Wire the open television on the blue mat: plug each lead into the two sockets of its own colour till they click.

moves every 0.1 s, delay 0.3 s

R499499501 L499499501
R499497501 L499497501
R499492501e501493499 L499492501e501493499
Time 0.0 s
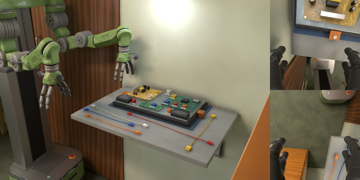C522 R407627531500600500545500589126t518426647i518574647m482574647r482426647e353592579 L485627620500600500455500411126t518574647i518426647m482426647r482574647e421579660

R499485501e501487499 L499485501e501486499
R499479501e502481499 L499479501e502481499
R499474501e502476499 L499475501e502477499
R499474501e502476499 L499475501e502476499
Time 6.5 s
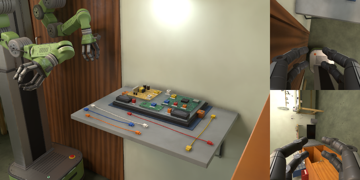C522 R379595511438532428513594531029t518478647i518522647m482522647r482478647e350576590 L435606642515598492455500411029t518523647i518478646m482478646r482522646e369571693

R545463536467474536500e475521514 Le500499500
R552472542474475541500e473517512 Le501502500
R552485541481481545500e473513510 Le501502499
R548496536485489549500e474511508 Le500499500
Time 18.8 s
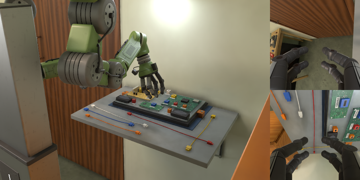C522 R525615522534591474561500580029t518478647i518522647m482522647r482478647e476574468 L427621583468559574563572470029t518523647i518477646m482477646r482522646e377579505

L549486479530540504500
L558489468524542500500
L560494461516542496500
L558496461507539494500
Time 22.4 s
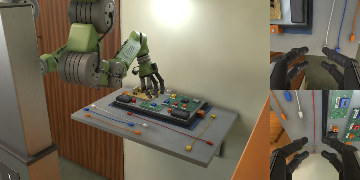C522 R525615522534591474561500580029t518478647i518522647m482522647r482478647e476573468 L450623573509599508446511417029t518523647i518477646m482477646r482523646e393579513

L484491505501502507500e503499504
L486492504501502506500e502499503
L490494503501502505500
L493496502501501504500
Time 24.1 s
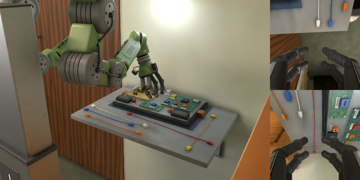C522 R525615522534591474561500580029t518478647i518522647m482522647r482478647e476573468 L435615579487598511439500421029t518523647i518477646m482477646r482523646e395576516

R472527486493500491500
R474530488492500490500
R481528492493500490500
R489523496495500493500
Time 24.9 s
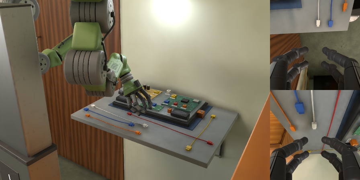C522 R511634516549579463561500580029t518478647i518522647m482522647r482478647e471579462 L435615579486598511439500421029t518523647i518477646m482477646r482523646e395576516

R500505499497500497500
R501511499494500493500
R501514499492500489500
R500515499490500486500
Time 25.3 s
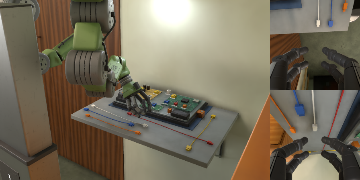C522 R511635515550578462561500580029t518478647i518522647m482522647r482478647e471580462 L435616578487598511439500421029t518523647i518477646m482477646r482523646e395576516

R500514499490500487500
R500513499493500490500
R500512498496500493500
R500511498497500496500
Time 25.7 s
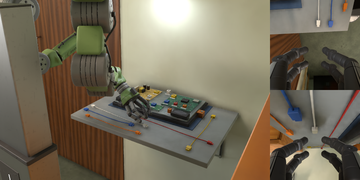C522 R512641515562563452561500579029t518478647i518522647m482522647r482478647e471582469 L435616579486598511439500421029t518523647i518477646m482477646r482523646e395576516

R500508499
R500505499
hold
hold
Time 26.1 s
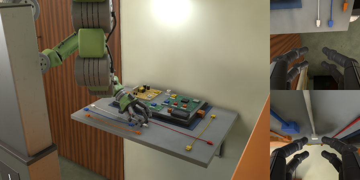C522 R513646515567553448561500579029t518478647i518522647m482522647r482478647e470584475 L435616578487598511439500421029t518523647i518477646m482477646r482523646e395576516

hold
R498500499t500505500i500495500m500495500r500505500
R498500499500499499500
Rt500505500i500495500m500495500r500505500
Rt500505500i500495500m500495500r500505500
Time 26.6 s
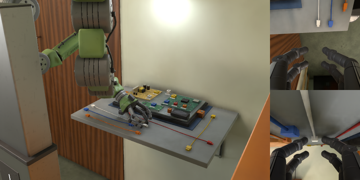C522 R513647515567553448561500579029t518478647i518522647m482522647r482478647e470585476 L435616579487599511439500421029t518523647i518477646m482477646r482523646e395576516

Rt500505500i500494500m500495500r500505500
Rt500505500i500494500m500495500r500505500
Rt500505500i500494500m500495500r500506500
Rt500501500i500499500m500495500r500505500
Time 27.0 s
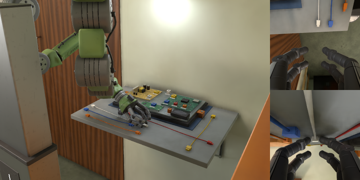C522 R512647515568553449560500580016t518485647i518517647m482516647r482484647e470585476 L435616579487599511439500421029t518523647i518477646m482477646r482523646e395576516

R500500499t500500499i500499499m500494500r500506500
Rm500494500r500506500
Rt500502499i500497499m500497499r500503499
Rt500519491i500473487m500477486r500523486
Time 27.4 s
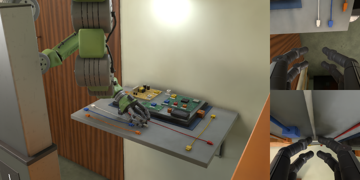C522 R512647515568553449560500580012t518487647i518514648m482510647r482490647e470585476 L435616579487599511439500421029t518523647i518477646m482477646r482523646e395576516

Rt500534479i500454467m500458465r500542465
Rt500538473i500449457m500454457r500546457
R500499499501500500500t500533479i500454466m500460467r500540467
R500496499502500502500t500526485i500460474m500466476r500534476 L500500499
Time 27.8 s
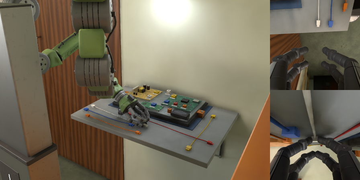C522 R512647515568553449560500580008t518489646i518513647m482505645r482495645e470585476 L435616579487599511439500421029t518523647i518477646m482477646r482523646e395576516

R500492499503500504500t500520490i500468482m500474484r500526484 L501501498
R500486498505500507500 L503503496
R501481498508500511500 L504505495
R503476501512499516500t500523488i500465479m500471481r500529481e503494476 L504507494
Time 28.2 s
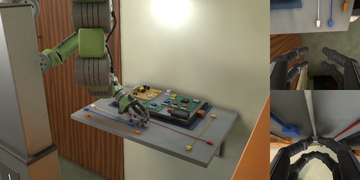C522 R512646515567555450560500580007t518490646i518513647m482505645r482495645e470584475 L435616579487599511439500421029t518523647i518477646m482477646r482523646e395576516

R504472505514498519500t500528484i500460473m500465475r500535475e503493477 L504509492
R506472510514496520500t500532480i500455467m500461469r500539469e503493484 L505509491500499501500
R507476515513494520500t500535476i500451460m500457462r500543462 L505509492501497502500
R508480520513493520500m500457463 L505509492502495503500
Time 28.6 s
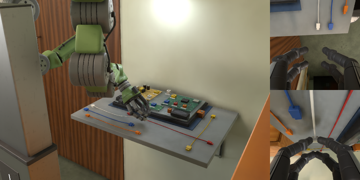C522 R513638516554574460559500580007t518489646i518513647m482505645r482495645e471582466 L437619577486598511439500421029t518523647i518477646m482477646r482523646e395577515

R508483523513492520500t500529482i500457469m500463471r500537471 L505509492503493504500
R507486524512492521500t500523488i500464478m500470480r500530480 L505509492503492505500
R505488525511491521500t500520490i500468482m500474484r500526484 L505509491503491505500
R503491525510491521500 L506509491504491505500
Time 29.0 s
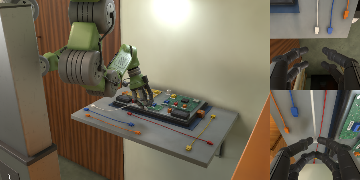C522 R515629524531593481552500586007t518490646i518513646m482505645r482496645e473579462 L439623573482598512443500418029t518523647i518477646m482477646r482523646e395578515

R502493524510492522500 L507511491504490506500
R500495521510493523500t500523487i500465478m500471480r500530480 L507512491503490506500
R499498518509493523500t500528484i500460473m500465475r500535475 L507513492502491505500
R498500513508495521500t500523487i500465478m500471480r500529480 L507513493502493504500
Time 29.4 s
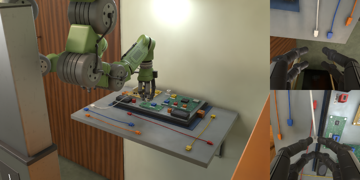C522 R516625535501600499540501592008t518489646i518513647m482505645r482495645e478576468 L441627570473595514455500411029t518523647i518477646m482477646r482523646e397578515

R497500509507497517500t500523488i500465479m500471481 L506512494501494504500
R497501504505499513500t500521489i500468481m500473483r500527483 L505510495501496503500
R497501501503500510500 L503507497
R498500500502500505500 L501504498500499500500
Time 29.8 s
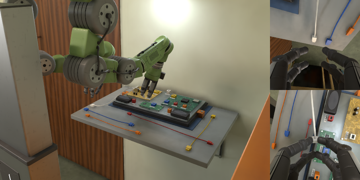C522 R515624543469595510532501595007t518489646i518513646m482505645r482495645e487572475 L444633567463592513466500406029t518523647i518477646m482477646r482523646e401577517

hold
R499499499501500500500
hold
hold
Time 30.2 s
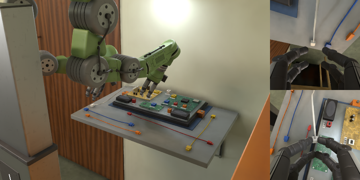C522 R515624544458590514531500595008t518489646i518513646m482505645r482495645e491571477 L446636566461591512470500405029t518523647i518477646m482477646r482523646e404577519

L496508502501503501500
L493516504502506503500
L492520505502507505500
L492520505502507505500
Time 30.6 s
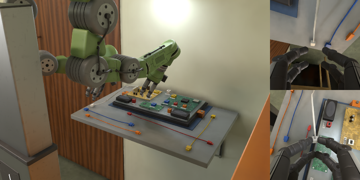C522 R515624544458590514531500595008t518489646i518513646m482505645r482495645e491571476 L446636566461591512469500405029t518523647i518477646m482477646r482523646e404577519

Re501499501 L494518504502506503500e498514499
L496513502
L497508500
L498504500
